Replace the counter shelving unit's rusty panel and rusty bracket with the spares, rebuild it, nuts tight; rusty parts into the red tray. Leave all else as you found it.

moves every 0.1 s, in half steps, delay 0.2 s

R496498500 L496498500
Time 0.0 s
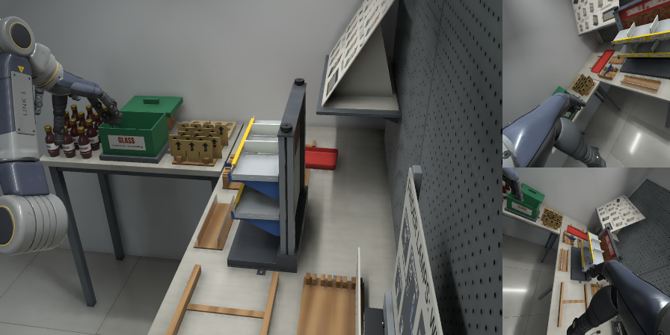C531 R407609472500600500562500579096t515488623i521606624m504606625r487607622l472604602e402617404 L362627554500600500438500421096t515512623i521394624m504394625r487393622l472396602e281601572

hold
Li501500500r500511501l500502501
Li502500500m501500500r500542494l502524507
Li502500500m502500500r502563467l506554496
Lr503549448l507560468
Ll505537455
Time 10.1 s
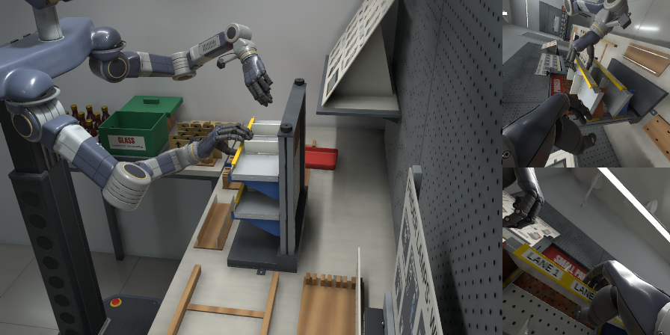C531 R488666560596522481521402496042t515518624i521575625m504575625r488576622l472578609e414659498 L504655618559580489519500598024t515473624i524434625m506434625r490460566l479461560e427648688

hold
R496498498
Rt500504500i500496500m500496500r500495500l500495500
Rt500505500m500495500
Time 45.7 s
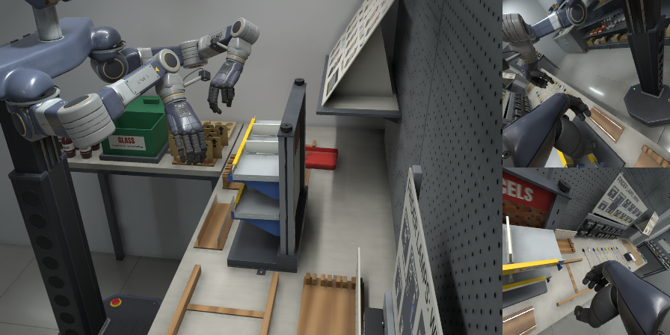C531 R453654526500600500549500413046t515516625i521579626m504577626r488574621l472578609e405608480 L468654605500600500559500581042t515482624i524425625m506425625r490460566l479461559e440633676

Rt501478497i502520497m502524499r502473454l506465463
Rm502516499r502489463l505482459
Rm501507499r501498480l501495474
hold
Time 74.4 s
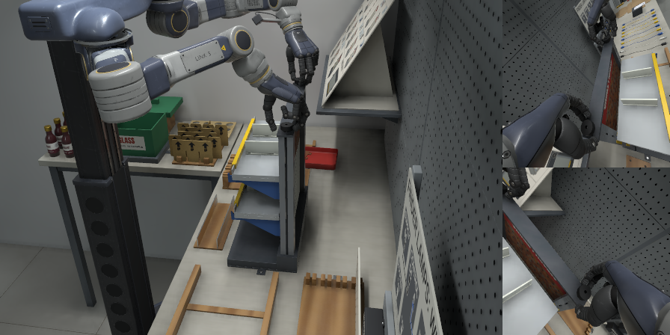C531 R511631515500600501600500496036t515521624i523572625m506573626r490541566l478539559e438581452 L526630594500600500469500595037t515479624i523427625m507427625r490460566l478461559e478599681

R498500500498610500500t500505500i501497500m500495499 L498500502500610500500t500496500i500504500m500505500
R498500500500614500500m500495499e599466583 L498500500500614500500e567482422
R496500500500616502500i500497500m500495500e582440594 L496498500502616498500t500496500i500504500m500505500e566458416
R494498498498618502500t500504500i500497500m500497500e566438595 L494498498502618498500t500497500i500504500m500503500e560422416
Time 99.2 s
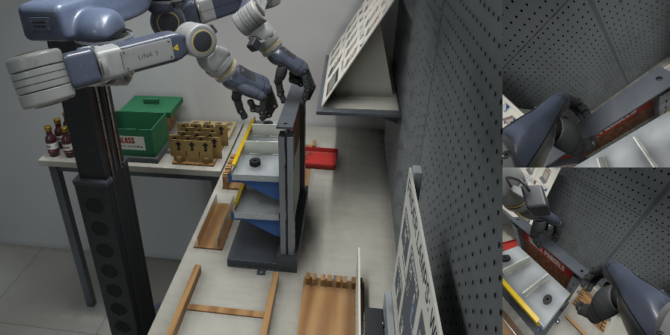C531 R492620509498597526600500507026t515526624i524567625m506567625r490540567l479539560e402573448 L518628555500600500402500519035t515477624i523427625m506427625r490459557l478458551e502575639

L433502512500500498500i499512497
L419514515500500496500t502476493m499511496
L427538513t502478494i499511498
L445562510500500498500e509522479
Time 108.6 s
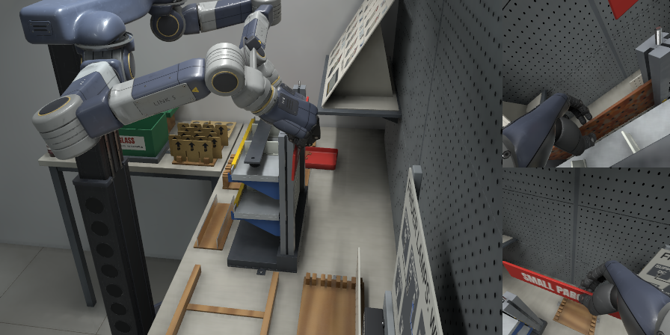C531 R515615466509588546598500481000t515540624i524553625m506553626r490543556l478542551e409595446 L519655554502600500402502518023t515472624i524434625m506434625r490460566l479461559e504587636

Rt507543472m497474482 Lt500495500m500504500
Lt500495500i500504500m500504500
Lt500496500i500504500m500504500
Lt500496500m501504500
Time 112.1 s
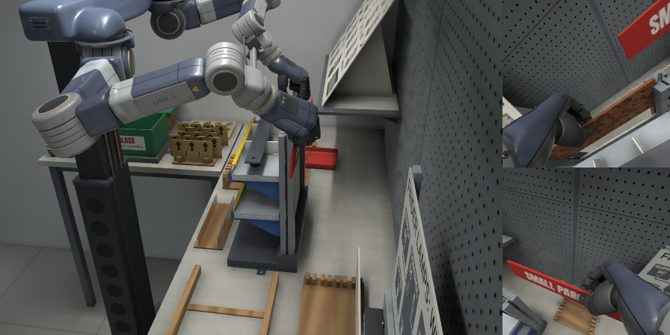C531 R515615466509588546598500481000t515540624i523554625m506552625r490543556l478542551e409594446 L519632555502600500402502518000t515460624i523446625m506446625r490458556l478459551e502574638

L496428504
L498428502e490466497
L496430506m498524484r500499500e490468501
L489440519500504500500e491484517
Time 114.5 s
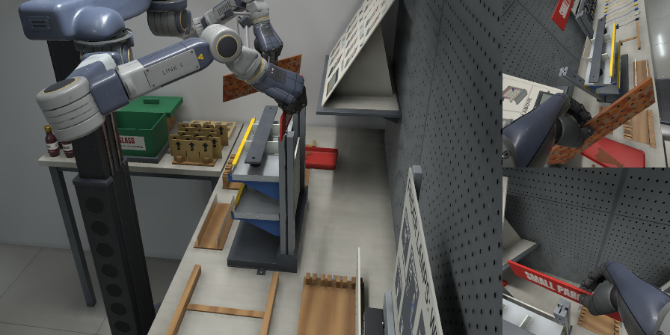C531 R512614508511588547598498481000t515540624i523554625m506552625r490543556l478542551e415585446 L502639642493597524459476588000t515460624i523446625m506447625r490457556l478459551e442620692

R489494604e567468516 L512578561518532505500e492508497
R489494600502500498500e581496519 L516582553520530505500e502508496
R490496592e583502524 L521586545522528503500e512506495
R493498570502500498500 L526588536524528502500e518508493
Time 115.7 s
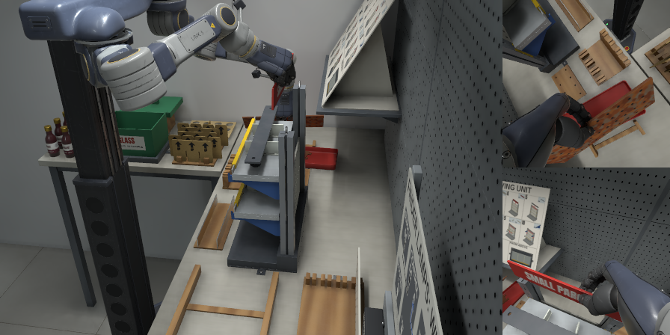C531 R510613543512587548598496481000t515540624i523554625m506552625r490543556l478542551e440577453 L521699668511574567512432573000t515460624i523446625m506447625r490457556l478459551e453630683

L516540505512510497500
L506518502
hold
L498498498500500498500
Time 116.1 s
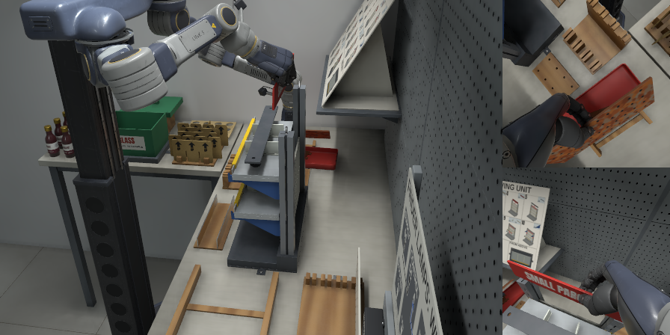C531 R510613543512587548598496481000t515540624i523554625m506552625r490543556l478542551e440577453 L525709670517567572516426565000t515460624i523446625m506447625r490457556l478459551e458633679

hold
hold
hold
R498500496 L498496498
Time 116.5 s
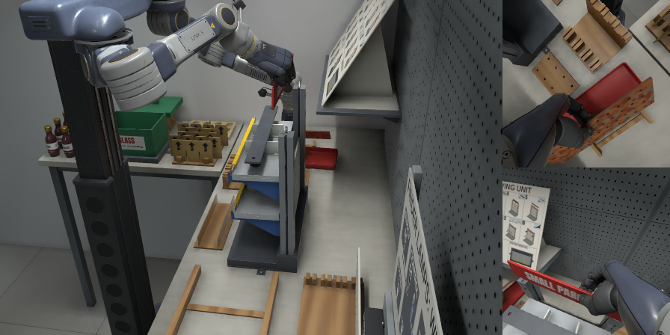C531 R510613543512587548598496481000t515540624i523554625m506552625r490543556l478542551e440577453 L525709670518567572516426565000t515460624i523446625m506447625r490457556l478459551e458633679

L498496496
R496498496
hold
L496498498
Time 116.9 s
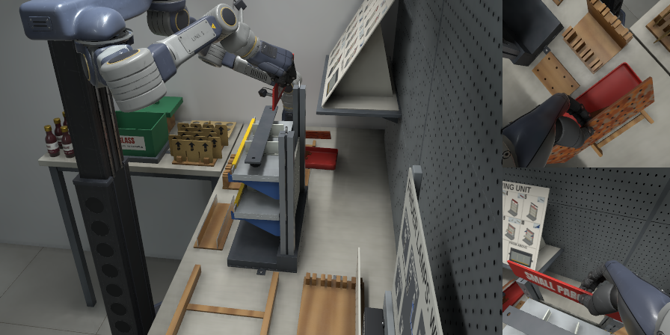C531 R510613542512587548598496481000t515540624i523554625m506552625r490543556l478542551e440578453 L526709670518567572516426565000t515460624i523446625m506447625r490457556l478459551e458633679

hold
L498504498502500500500
L498520496508500501500
L497536492512502501500
L495546490514502499500e524512478
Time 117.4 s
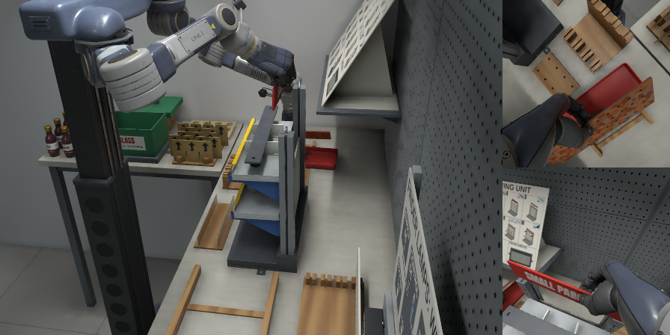C531 R510613542512587548598496481000t515540624i523554625m506552625r490543556l478542551e440578453 L526710670518566573516425564000t515460624i523446625m506447625r490457556l478459551e459634678

L497544492514502499500
L496536494
L496530496504500500500
L496526498
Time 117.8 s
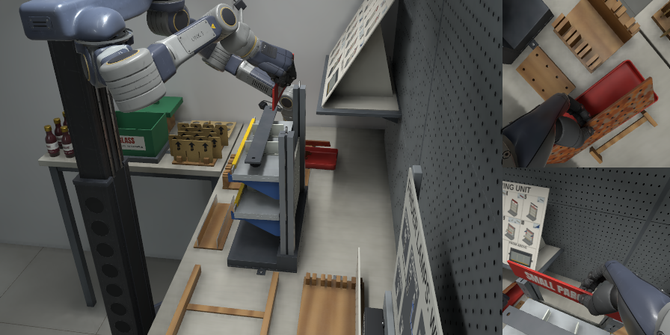C531 R510613542512587548598496481000t515540624i523554625m506552625r490543556l478542551e440578453 L525720668518559579517419556000t515460624i523446625m506447625r490457556l478459551e463637673

L498520498
hold
hold
hold
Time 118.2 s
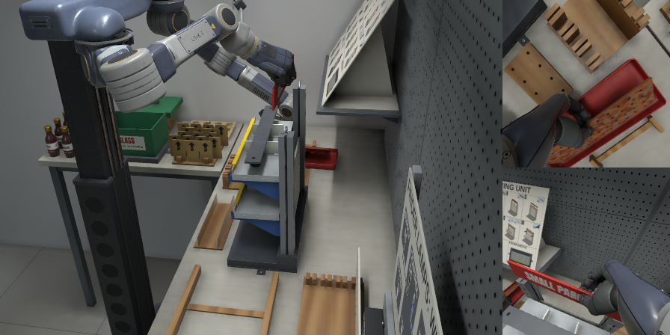C531 R510613542512587548598496481000t515540624i523554625m506552625r490543556l478542551e440578453 L525726668518558580517418555000t515460624i523446625m506447625r490457556l478459551e464638671

L496498500t502473487i497513494m499516491
Lt500495498i500502499m500503498
Lt500501500i500499500m501499500
Lt500502500i501498500m501498500
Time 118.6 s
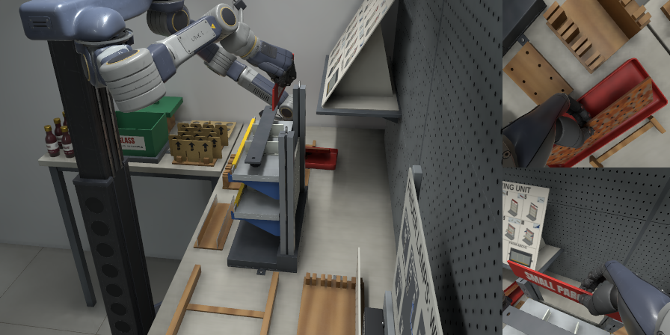C531 R510613542512587548598496481000t515540624i523554625m506552625r490543556l478542551e440578453 L525726668518558580517419555000t515461624i522445625m505446625r490457556l478459551e463638671

Lt500503500i500497500m500497500
Lt500505500i500495500m500494500r500501501l500501501
Lt500505500i500494500m500494500r500500503l501502503
Li501495500m500495500r500502506l501502505
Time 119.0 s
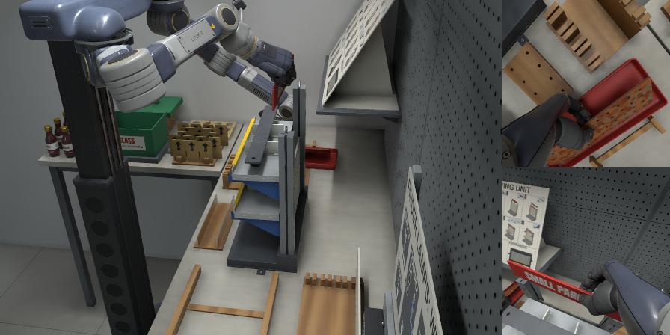C531 R510613542512587548598496481000t515540624i523554625m506552625r490543556l478542551e440578453 L525726668518558580517418555008t515464624i523441625m506441625r490457556l478459551e463638671

Li501497500m500497500r500501503
Lr500503504
L498496496r500502503l500500502
L495486484m500501499r500501503
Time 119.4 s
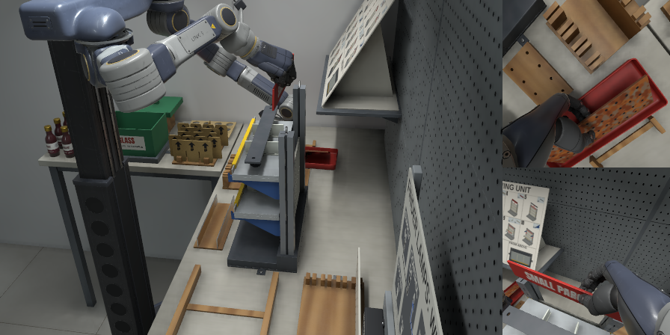C531 R510613542512587548598496481000t515540624i523554625m506552625r490543556l478542551e440578453 L525726668518558580517418555018t515468624i524435626m506435626r490459562l479461556e463638671

L492476473t500506500i500496499m500496499r500500502l500500502
Rt504542475i495477488m497473480 L486468471496500500500i499495499m500495499l500500502
L478454470490500501500r500499502
L468434470482500503500i500501500m500500501
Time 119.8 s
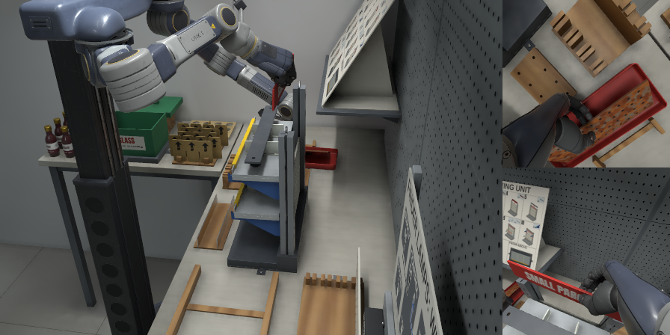C531 R510613542512587548598496481000t515540624i523554625m506552625r490543556l478542551e440578453 L524721663518559579517419556025t515472624i524431625m506432625r490460565l479461558e462638672

L462418469478500505500i500502501
L458410467474496506500i500502501m500502501e468478534
L460406467474490506500m500501500e472480528
L468404468476482504500i500501500e481484521
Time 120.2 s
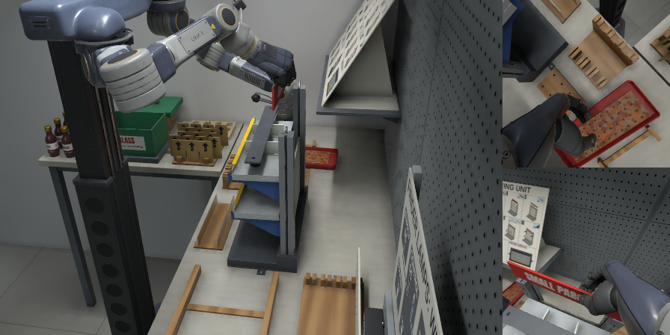C531 R510613542512587548598496481000t515539624i523553625m506552625r490543556l478542551e440578453 L516705656516572568519430569027t515474624i524432626m506432626r490460566l478461559e454634680

L476404468476476504500
L484408471478470505500
L488412473482466505500
L490414475482466505500
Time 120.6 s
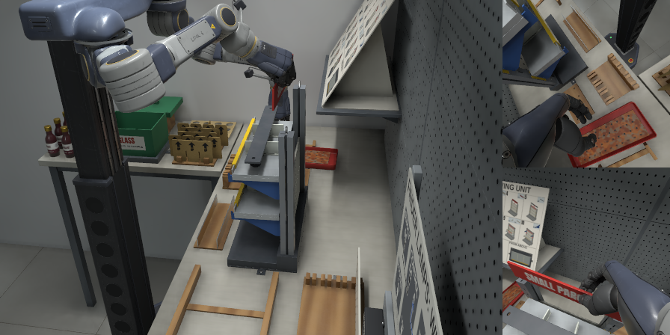C531 R510613542512587548598496481000t515539624i523553625m506552625r490543556l478542551e440578453 L510685648504583555508445583026t515474624i524433626m506432625r490460566l478461559e450632683

L490414475482466505500
L487414477482466505500e511476511
L488416475482466505500e513458521
L489416477482466505500e511454523
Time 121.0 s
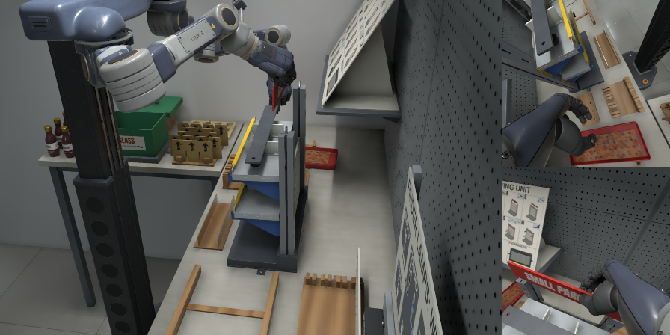C531 R510613542512587548598496481000t515539624i523553625m506552625r490543556l478542551e440578453 L508666643489590542487457589026t515474624i524433626m506432625r490460566l478461559e452629685

L489414477482466505500e507452522
L487414477480466505500e503460518
L487416477480468505500e499454520
L485418477482468505500e497454520
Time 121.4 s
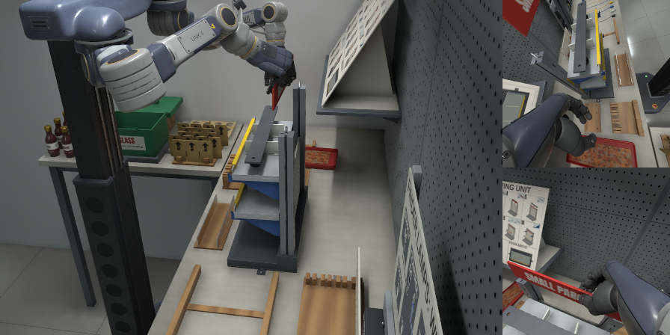C531 R510613542512587548598496481000t515539624i523553625m506552625r490543556l478542551e440578453 L505648637477594525466469588026t515474624i524433626m506432625r490460566l478461559e452619690

L488418475482466505500e499466512
L488420471482466505500e504476506
L490422465482468503500e510478503
L495428456482468503500e512478503
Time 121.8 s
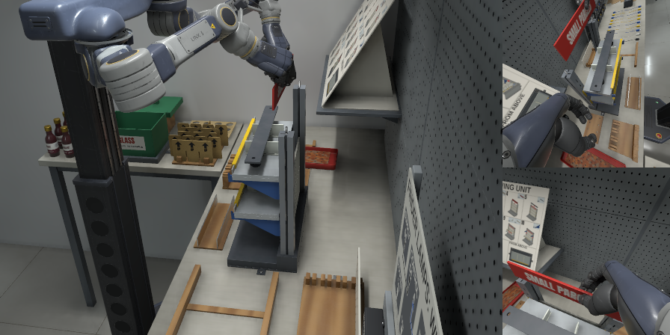C531 R510613542512587548598496481000t515539624i523553625m506552625r490543556l478542551e440578453 L502630631470595505445479581026t515474624i524433626m506432625r490460566l478461559e452611693

L500434446482466501500
L502438438484466501500
L505444430486466501500
L509450420486464499500
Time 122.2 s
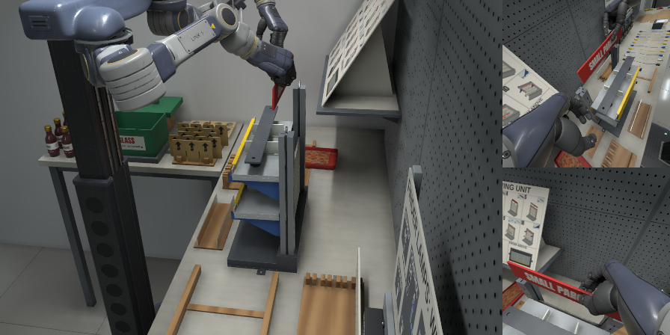C531 R510613542512587548598496481000t515539624i523553625m506552625r490543556l478542551e440578453 L503615619471594485426488566026t515474624i524433626m506432625r490460566l478461559e455606693

L512456413484464497500
L514458409486464497500
L514460405486466497500
L514462405486466497500
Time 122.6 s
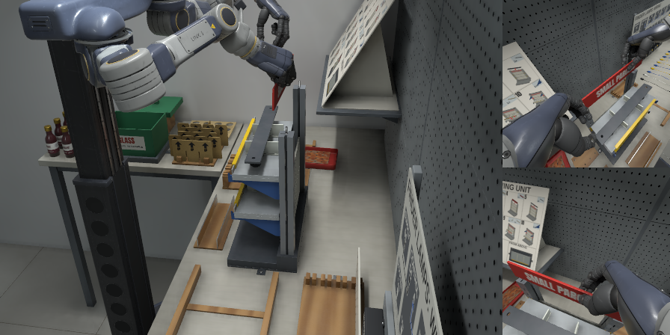C531 R510613542512587548598496481000t515539624i523553625m506552625r490543556l478542551e440578453 L506604599478592468411495545026t515474624i524433626m506432625r490460566l478461559e466596690

L518470407488466499500
L522490411488472499500
L525508424490480497500
L521522451496488498500e532486468
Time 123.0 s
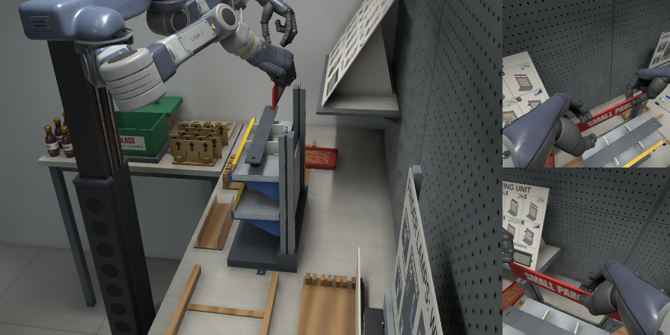C531 R510613542512587548598496481000t515539624i523553625m506552625r490543556l478542551e440578453 L511599578488589456403499524026t515474624i524433626m506432625r490460566l478461559e480583679

L514526477
L504514494
hold
hold
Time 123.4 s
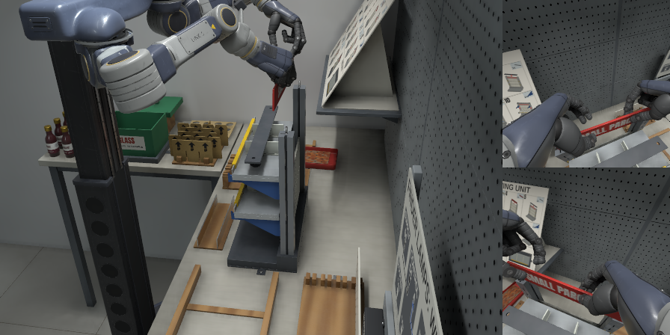C531 R510613542512587548598496481000t515539624i523553625m506552625r490543556l478542551e440578453 L515603571491589455402500519026t515474624i524433626m506432625r490460566l478461559e485582674

hold
L498500500
hold
L498508496498502500500
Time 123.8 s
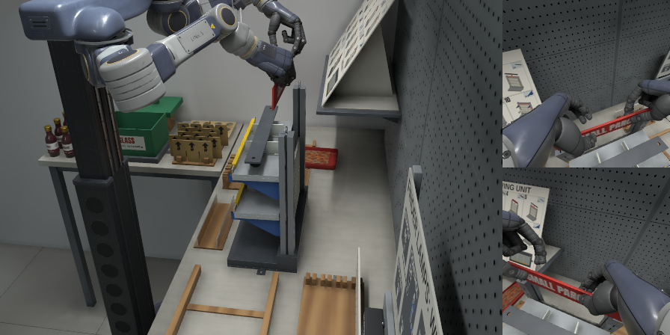C531 R510613542512587548598496481000t515539624i523553625m506552625r490543556l478542551e440578453 L515603571491589454402500519026t515474624i524433626m506432625r490460566l478461559e485582674

L497520490
L497530486498504502500
L497534482498504502500
L497532482498504500500
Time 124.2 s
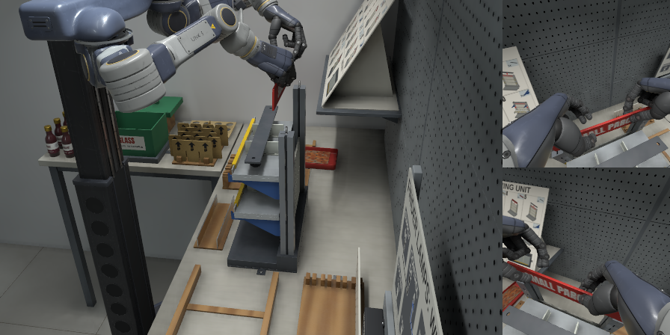C531 R510613542512587548598496481000t515539624i523553625m506552625r490543556l478542551e440578453 L515607569490588453402500521026t515474624i524433626m506432625r490460566l478461559e486585674

L497526486498504500500e507516492
L497516492e502506498
hold
hold
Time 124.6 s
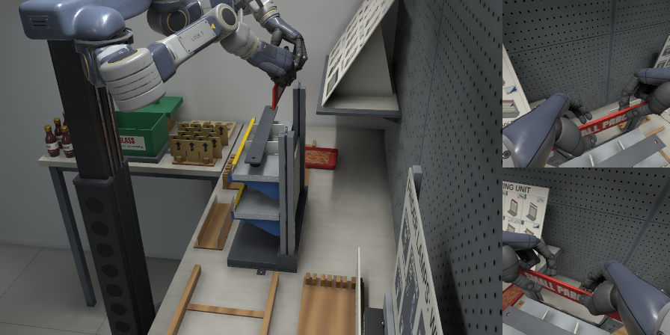C531 R510613542512587548598496481000t515539624i523553625m506552625r490543556l478542551e440577453 L515613565488587453403499523026t515474624i524433626m506432625r490460566l478461559e488588672

Lt500499500i500503500m500503500
L498498500t500496500i500506500m500505500
Lm500505500
Lt500496501i500506500m500506500
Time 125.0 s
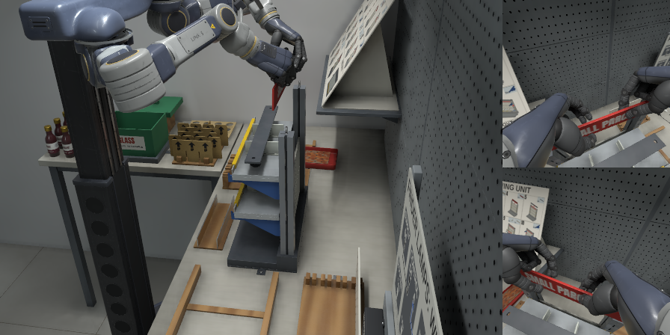C531 R510613542512587548598496481000t515539624i523553625m506552625r490543556l478542551e440578453 L515613565488587453403499523022t515472624i524436626m506435626r490460566l478461559e488588672

Lt500497501i500506500m500506500
Lt500496500i500506500m500506500
Lt500494500i500506500m500506500
Lt500494500i500506500m500506500
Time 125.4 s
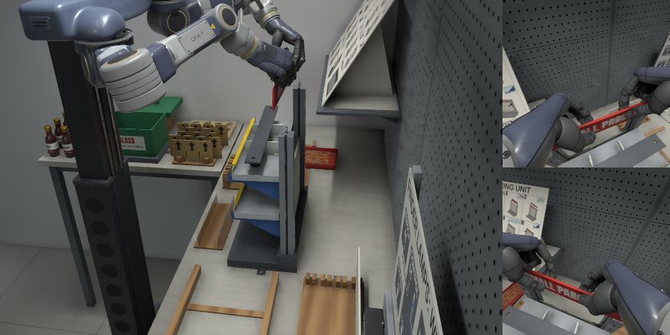C531 R510613542512587548598496481000t515539624i523553625m506552625r490543556l478542551e440578453 L515613565488587453403499523010t515468625i524443626m506442626r490460566l478461559e488588672

Lt500494500i500505500m500505500
Lt500497499i500503499m500502499
Lt501483494i498509496m499507496r500500499
Lt504466483i495517491m498516490r500500497l501499498
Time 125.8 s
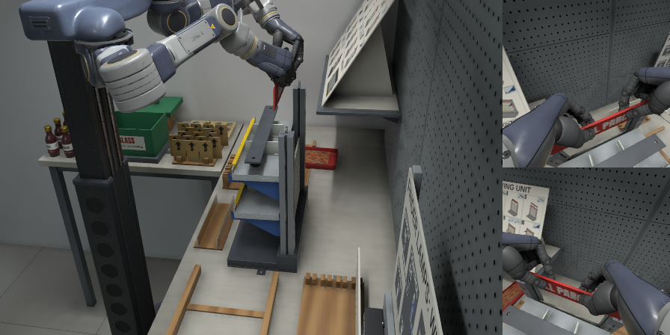C531 R510613542512587548598496481000t514539624i523553625m506552625r490543556l478542551e440578453 L515613565488587453403499523002t515464625i524447627m507447626r490460566l478461559e488588672

Lt507453469i493523486m498522485
Lm498520486r500500497l501500497
Lt507454470i493525486m498522486r500500497l500500498
Lt507455471l500500498
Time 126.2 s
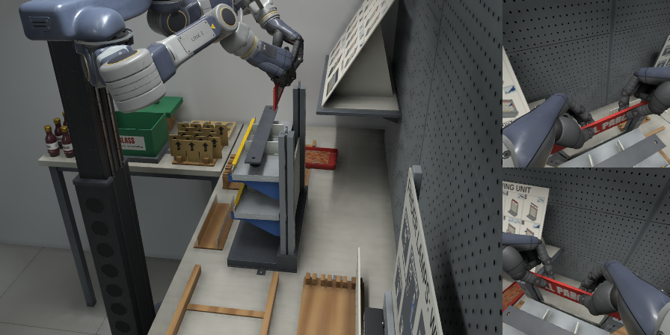C531 R510613542512587548598496481000t514539624i523553625m506552625r490543556l478542551e440578453 L515613565488587453403499523000t515461624i524448626m506448625r490460563l479460557e488588672

Lr500500497l500500498
hold
Li493526486r500500497l500499498
hold
L496500504r499499498l500499498
hold
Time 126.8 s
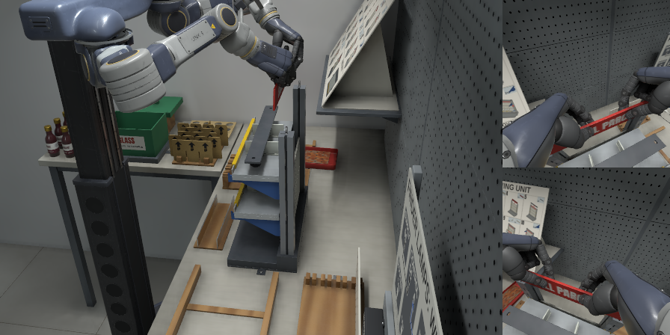C531 R510613542512587548598497481000t514539624i523553625m506552625r490543556l478542551e440578453 L515613565488587453403500523000t515461624i524448626m506448625r491460558l479459553e488588672

hold
Rt504537480i495481490m498477483 L498498502r500499499l500499499
Rt501517494i498492496m499489494
Rt500499500i499500500m500501500
Rt500498500i499502500m500502500 Lr500499499
Rt500498500i500503500m500503500
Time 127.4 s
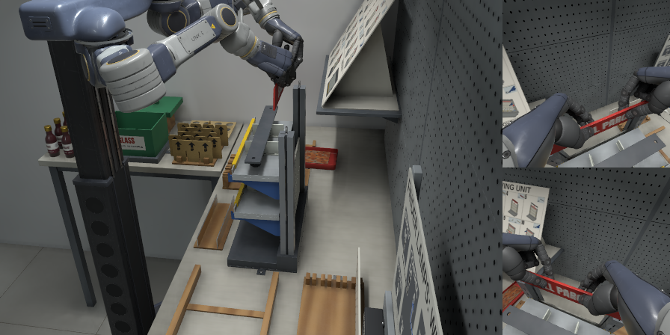C531 R510613542512587548598497481000t515538625i524553625m506552625r490543556l478542551e440578453 L515613566488587453403499523000t515461624i524448626m506448625r490458557l478458551e487588672

Rt499497500i500504500m500503500
Rt500491499i500510500m500511500r500498503l501498502
Rt500489499i500510500m500511500r500499503l501498503
Rt500493500m500509500r500498506l501498504
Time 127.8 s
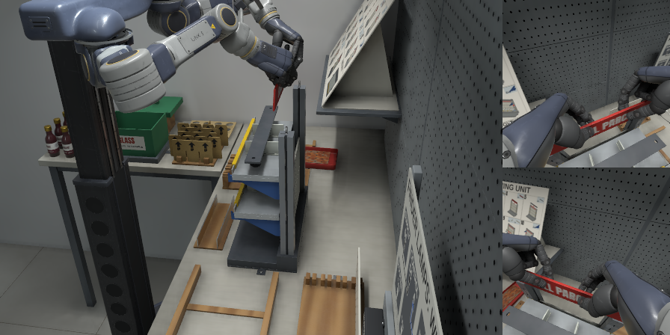C531 R510613542512587548598496481008t515534625i524558625m506557625r490543556l478542551e440578453 L515613566488587453403499523000t515461624i524448626m506448625r490458556l478458551e487588673

Rr500500504l500499505
Rr500500502
R494488494t500501500i500501500r500500502l500500503e498510498
R493470485r500500502e496522496
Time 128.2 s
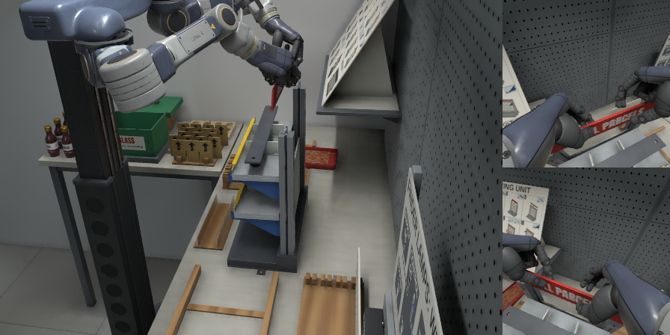C531 R510613542512587548598496481026t515526625i524567625m506567625r490541562l478539557e440578453 L515613566488587453403499523000t515461624i524448626m506448625r490457556l478458551e487588673

R492458471498502500500r500500502e487516491
R491454457r500500502e473502490
R494470437494500502500e457504483
R495494418490498503500r500499501e447512482
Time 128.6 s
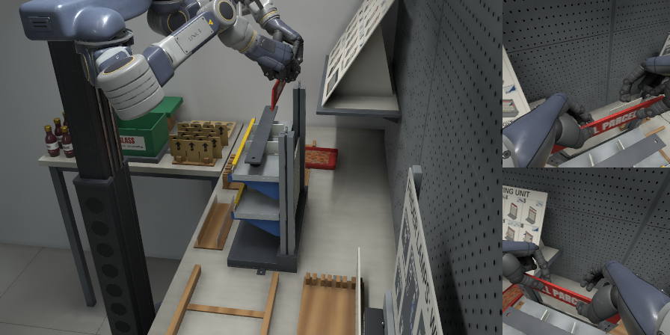C531 R509606537513587547598496480026t515526624i524567625m506567625r490541564l478539559e436580451 L515613566488587453403499523000t515461624i524448626m506448625r490457556l478458551e487588673

R498508406488500505500r500499501e445518482
R501516400488500505500e449522487
R503518400486500505500e453520489
R503520400486500505500e460518493 L498500502
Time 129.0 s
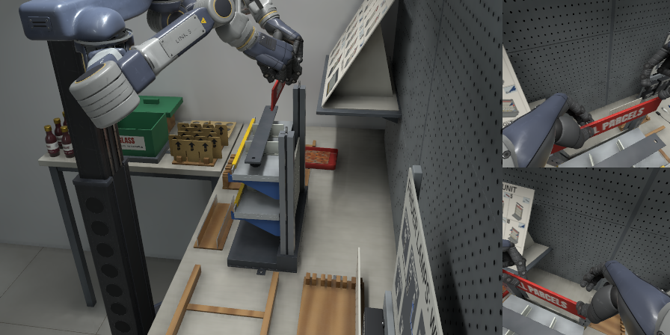C531 R509605518510591540598498481026t515526624i524567625m506567625r490540566l478539559e423584447 L515613566488587453403499523000t515461624i524448626m506448625r490457556l478458551e487588673

R506524404486500505500e466518494 L495500516
R510532406486500503500e474520496 L494500532
R516542415484500503500e486522497 L490502553i492527485m498522486
R523554423484502503500e498518500 L485504573500498500500
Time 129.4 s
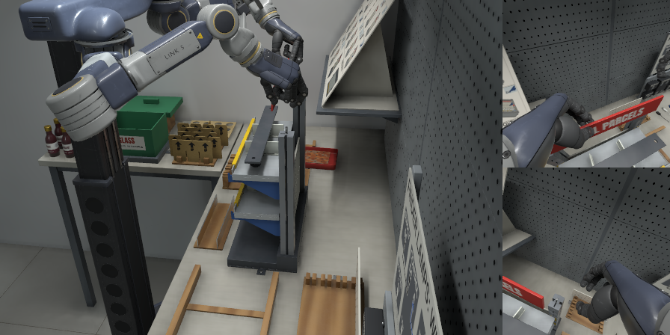C531 R510611496507595531598499481026t515526624i524567625m506567625r490540566l478539559e415588446 L514613567488587453403499523000t515461624i524448626m506448625r490457556l478458551e485589675

R530566436486502503500 L484504583
R538574448486500503500 L486504583
R543580463486500501500 L486504583500500500500e419532547
R546586473488500501500 L487506581500498500500e415530540
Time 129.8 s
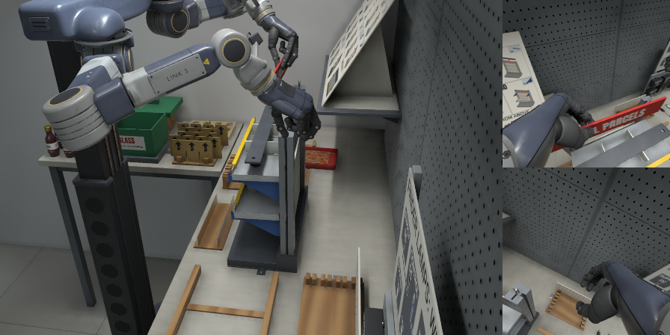C531 R516624479504598521598500481026t515526624i524567625m506567625r490540566l478539559e417594446 L512614583489587453402500522000t515461624i524448626m506448625r490457556l478458551e470596687

R548588477488500501500 L485506581e416532530
R547588481490502501500 L485504581502500500500e418534525
R547588483490502499500 L485504581502500500500e421534517
R547588483488500499500 L484504583e421532511
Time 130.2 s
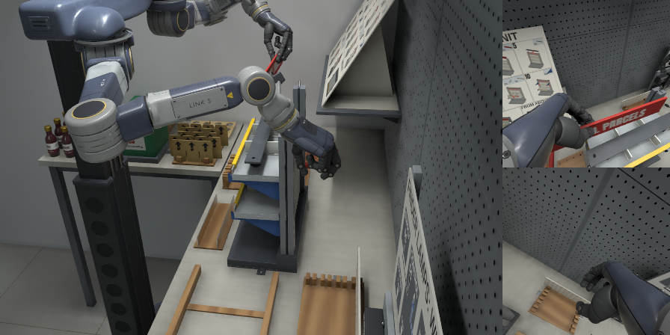C531 R526643472502599512598501481026t515526624i524567625m506567625r490540566l478539559e425601448 L510615601490587453402500521000t515461624i524448626m506448625r490457556l478458551e451603695

R545588483490500499500 L484506583500498500500e426532503
R545588485492500499500 L487506581e434530498
R543592487492500499500 L487504579e444530494
R539594489492500499500 L487504577502500500500e463544486
